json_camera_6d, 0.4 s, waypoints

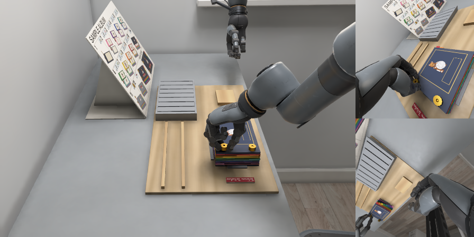R 194 -231 1187, -1 73 -68, 2 68 73, 15, tips 17 31 124, 25 63 125, 6 62 125, -13 40 66. L 116 62 866, 1 85 52, 89 23 -40, 9, tips 17 -33 123, 25 -60 124, 6 -58 125, -14 -42 57. Base. Camera 582, -1 -85 -53
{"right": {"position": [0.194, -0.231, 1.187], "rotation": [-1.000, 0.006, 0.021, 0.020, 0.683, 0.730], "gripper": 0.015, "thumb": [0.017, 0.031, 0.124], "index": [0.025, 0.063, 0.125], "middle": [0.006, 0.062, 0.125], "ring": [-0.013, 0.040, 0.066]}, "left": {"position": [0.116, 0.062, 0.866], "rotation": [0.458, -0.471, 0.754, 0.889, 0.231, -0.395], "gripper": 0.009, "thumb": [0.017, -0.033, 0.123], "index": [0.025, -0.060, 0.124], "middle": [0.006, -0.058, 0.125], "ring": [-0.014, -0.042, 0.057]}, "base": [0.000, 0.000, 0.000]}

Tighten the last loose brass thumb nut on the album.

{"right": {"position": [0.194, -0.232, 1.188], "rotation": [-1.000, 0.005, 0.022, 0.020, 0.684, 0.729], "gripper": 0.016, "thumb": [0.017, 0.031, 0.124], "index": [0.025, 0.063, 0.125], "middle": [0.006, 0.062, 0.125], "ring": [-0.013, 0.040, 0.067]}, "left": {"position": [0.115, 0.062, 0.865], "rotation": [0.952, -0.174, 0.251, 0.305, 0.498, -0.812], "gripper": 0.000, "thumb": [0.017, -0.043, 0.120], "index": [0.025, -0.055, 0.123], "middle": [0.006, -0.054, 0.123], "ring": [-0.013, -0.043, 0.056]}, "base": [0.000, 0.000, 0.000]}
